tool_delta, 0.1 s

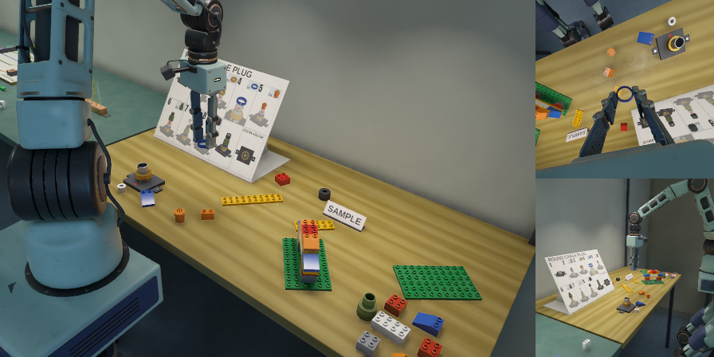R -125 471 959, 0 100 0, -72 0 69, 35. Base. Camera 661, 3 52 86, 100 -6 0

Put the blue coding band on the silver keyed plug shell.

R516550508499501497495
